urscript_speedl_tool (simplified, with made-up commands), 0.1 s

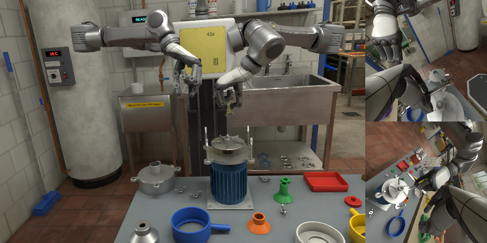R -4 185 820, -19 92 -35, 96 9 -28, 13, tips 15 30 134, 16 71 135, 7 47 81, -11 44 71. L 133 254 844, 2 99 17, 99 1 -15, 0, tips 18 -39 122, 19 -62 123, 7 -49 67, -11 -46 60. Base. Camera 602, -2 32 95, 100 7 0

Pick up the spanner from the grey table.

right: speedl(in_tool([0.055, 0.028, 0.052, -0.07, -0.76, -1.08]), a=5)
right: rq_move(223)
right: set_thumb([0.000, 0.000, 0.000])
right: set_index([0.000, 0.000, 0.000])
right: set_middle([0.000, 0.000, 0.000])
right: set_ring([0.000, 0.000, 0.000])
left: speedl(in_tool([0.034, 0.084, 0.005, -0.06, 0.00, 0.22]), a=5)
left: rq_move(255)
left: set_thumb([0.000, 0.000, 0.000])
left: set_index([0.000, 0.000, 0.000])
left: set_middle([0.000, 0.000, 0.000])
left: set_ring([0.000, 0.000, 0.000])
set_base([0.000, 0.000, 0.00])
